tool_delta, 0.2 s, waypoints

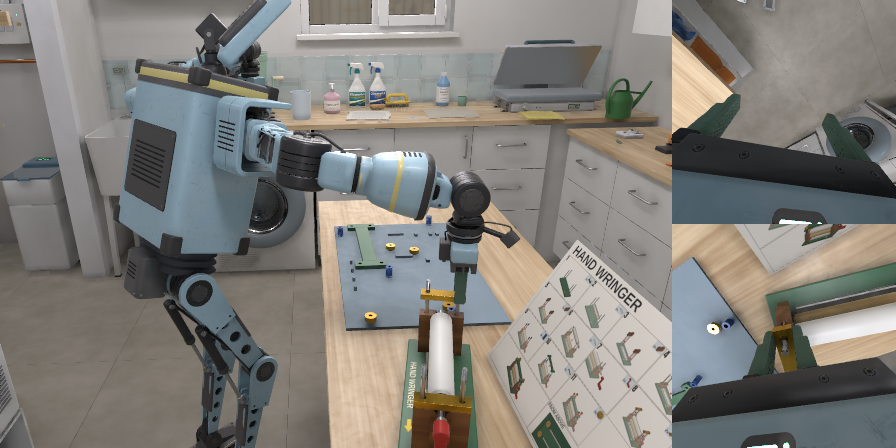R 236 535 924, 0 100 0, -18 0 -98, 23. L -303 354 1922, -1 100 0, -67 0 74, 110. Base. Camera 689, -1 38 92, 100 1 0

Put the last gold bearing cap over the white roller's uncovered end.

R500500522500500500477 L500500500 B500500500
